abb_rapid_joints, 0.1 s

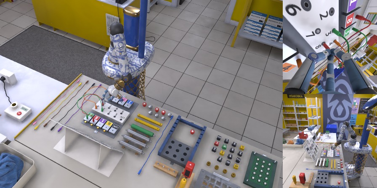R joints -31 36 13 121 -73 52 150, 467 142 919, 47 -47 -75, 51 -55 66, 0, tips 0 -5 148, 6 5 149, -5 5 149. Torso joints 573. Base. Camera 1516 964 2382, -62 -31 -72, -49 87 4
MoveAbsJ [-30.7,35.8,13.0,120.8,-73.2,51.8,150.1], vmax, fine, tool0;
g_MoveTo 0.0;
Set_thumb [0.0,-4.6,147.7];
Set_index [6.0,5.0,148.7];
Set_middle [-5.1,5.2,149.3];
Set_torso [572.7];
Set_base [0.0,0.0,0.0];

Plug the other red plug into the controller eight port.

MoveAbsJ [-30.5,36.0,12.9,120.7,-73.2,51.5,149.9], vmax, fine, tool0;
g_MoveTo 7.3;
Set_thumb [0.0,6.7,141.4];
Set_index [-9.7,-5.7,138.4];
Set_middle [11.5,-6.2,138.2];
Set_base [-0.1,-0.2,0.0];
